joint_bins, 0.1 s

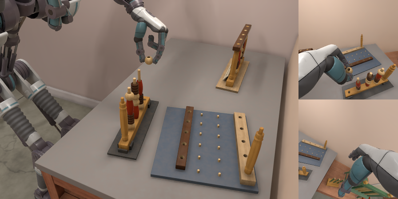R joints 130 64 -49 105 -98 107 -145, 643 -391 512, 0 0 -100, 100 0 0, 119, tips 21 -14 152, 30 130 154, 6 130 155. L joints 147 48 -107 133 62 -68 114, 636 44 239, 9 -37 -92, -97 -23 0, 12, tips 21 -34 153, 23 -78 155, 9 -55 79. Torso joints 376. Base. Camera 1012 -674 627, -38 73 -57, 89 46 0

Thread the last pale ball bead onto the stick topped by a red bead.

128 128 128 128 128 128 128 255 128 128 128 128 128 128 128 128 128 129 128 129 131 129 127 131 0 128 128 128 128 128 128 128 128 128 128 128 128 128
